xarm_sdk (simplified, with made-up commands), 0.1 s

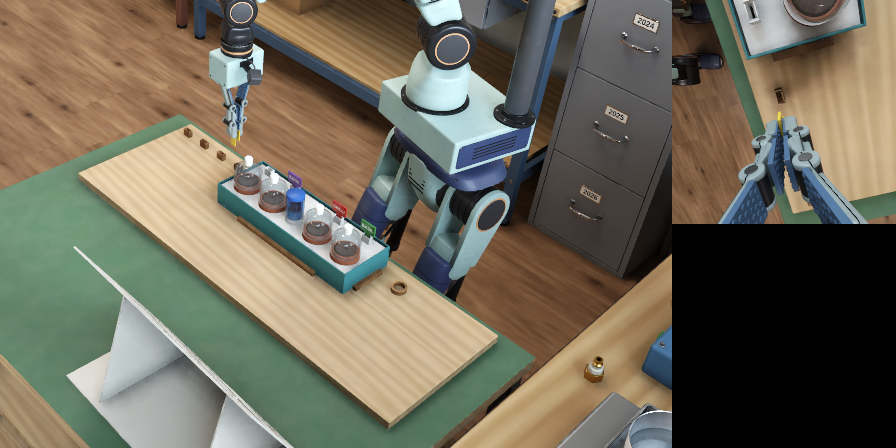R 442 -141 122, 0 -1 -100, 97 23 0, 2. Base. Camera 1220 1326 1230, -46 -63 -63, -84 53 9
arm.set_servo_cartesian([441.9, -141.0, 122.4, 179.8, 0.4, 103.4])
arm.set_gripper_position(11)
base.move(0.0, 0.0, 0.0)

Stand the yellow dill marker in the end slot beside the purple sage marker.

arm.set_servo_cartesian([431.3, -96.9, 136.5, 179.9, 0.2, 103.4])
arm.set_gripper_position(0)
base.move(-0.1, 0.0, 0.0)
